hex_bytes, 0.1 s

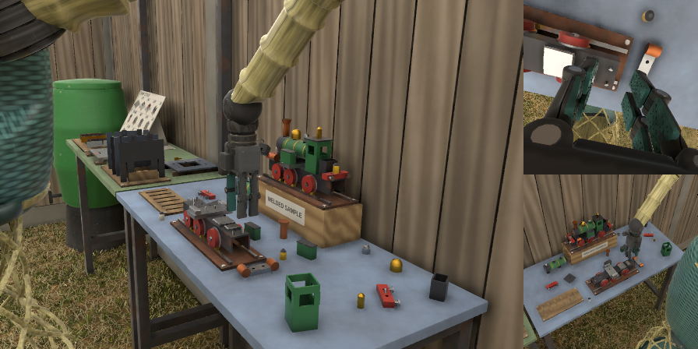R -39 346 1012, 0 100 1, 49 1 -87, 42. Base. Camera 484, 0 26 97, 100 -2 0

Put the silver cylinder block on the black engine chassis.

80D8D48AB800800800A05800800800
